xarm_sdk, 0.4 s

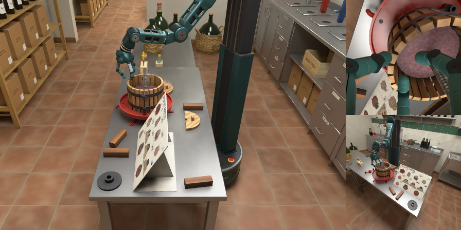R 603 -3 247, -12 5 -99, -91 38 13, 39, tips 0 -27 152, 24 14 153, -25 14 153. Base. Camera 980 1426 982, -35 -75 -57, -91 41 2
arm.set_servo_cartesian([602.9, -2.6, 247.2, 172.3, 0.0, -112.6])
arm.set_gripper_position(226)
arm.move_thumb(0.0, -27.5, 152.5)
arm.move_index(24.4, 14.1, 152.6)
arm.move_middle(-24.5, 14.1, 152.9)
base.move(0.0, 0.0, 0.0)

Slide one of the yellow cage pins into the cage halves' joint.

arm.set_servo_cartesian([603.1, -2.5, 250.6, 172.0, -0.1, -112.6])
arm.set_gripper_position(219)
arm.move_thumb(0.0, -28.1, 152.3)
arm.move_index(24.2, 14.4, 152.7)
arm.move_middle(-23.4, 14.1, 152.9)
base.move(-0.1, 0.0, 0.0)
